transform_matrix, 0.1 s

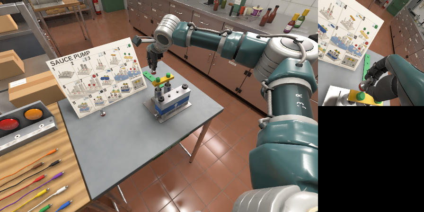R 669 -236 1083, 0 3 -100, 100 -5 0, 4, tips 15 37 124, 24 59 126, 6 54 124, -10 42 56, -22 42 51. Base. Head -23 49. Camera 126 -35 1471, 61 -26 -75, -39 -92 0
matrix: 0.045 0.999 0.004 0.669 0.999 -0.045 0.026 -0.236 0.026 0.002 -1.000 1.083; gripper: 0.004; thumb: 0.015 0.037 0.124; index: 0.024 0.059 0.126; middle: 0.006 0.054 0.124; ring: -0.010 0.042 0.056; little: -0.022 0.042 0.051
base: 0.000 0.000 0.000
head: -0.401 0.850

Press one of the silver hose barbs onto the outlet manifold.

matrix: 0.044 0.999 -0.003 0.633 0.999 -0.044 0.026 -0.281 0.026 -0.004 -1.000 1.081; gripper: 0.000; thumb: 0.016 0.047 0.121; index: 0.022 0.051 0.123; middle: 0.006 0.051 0.123; ring: -0.010 0.043 0.056; little: -0.021 0.041 0.051
